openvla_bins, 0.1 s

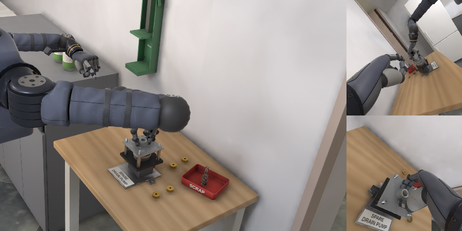R -106 88 1484, -9 88 47, 80 -22 56, 26, tips 14 27 124, 24 68 125, 6 69 125, -10 43 56, -22 42 51. L -321 -134 1674, 34 94 1, -59 21 78, 0, tips 32 -78 95, 29 -109 121, 6 -40 64, -10 -38 59, -22 -37 55. Camera 958, 12 -86 -50

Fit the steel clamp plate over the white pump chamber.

128 130 129 128 128 128 30 128 124 130 128 129 129 128 130 128 128 128 128 128 128 128 128 128 128 128 128 128 0 128 128 128 128 128 128 128 128 128 128 128 128 128 128 128
